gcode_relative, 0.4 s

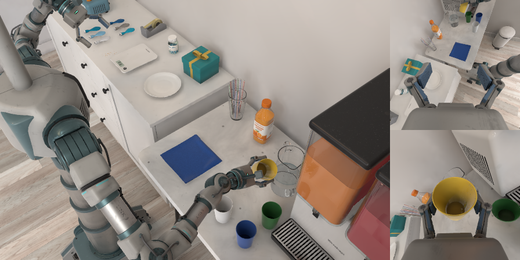R 554 -421 255, 94 -5 -33, -24 -80 -56, 70. L 300 238 558, 41 -66 -63, -91 -38 -19, 96. Base. Camera -34 -918 1318, 35 56 -75, 82 -57 -5

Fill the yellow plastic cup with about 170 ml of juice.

T1 G91 G1 X-43.7 Y-53.6 Z-25.2 A-13.6 B5.5 C7.3 S59.0
T2 G91 G1 X0.0 Y-0.3 Z0.1
